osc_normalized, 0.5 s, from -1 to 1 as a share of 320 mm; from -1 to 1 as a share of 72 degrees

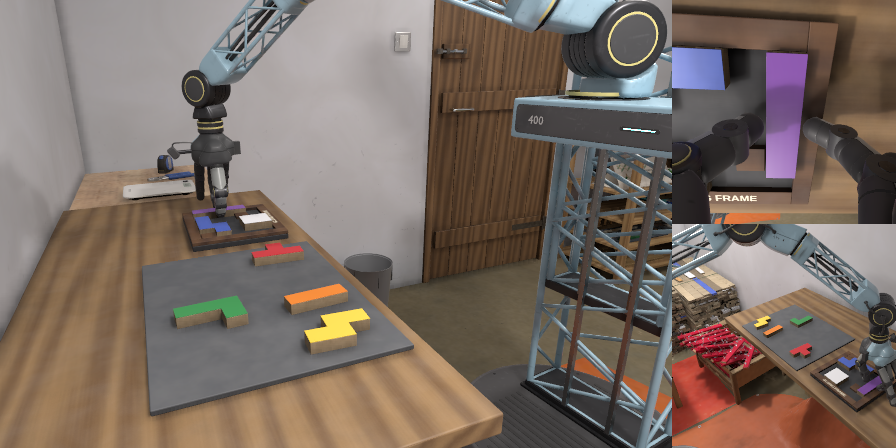R 705 -535 43, -1 -3 -100, -11 -99 3, 34, tips 0 -30 176, 30 104 172, 0 27 178, -30 104 172. Camera 989 606 357, -45 -84 -31, -88 48 -2

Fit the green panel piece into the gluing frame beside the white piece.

[-0.002, 0.001, 0.024, 0.000, 0.000, 0.000, 0.55, 0.000, 0.000, 0.000, 0.000, 0.005, -0.003, 0.000, 0.000, 0.000, 0.000, 0.005, -0.003]
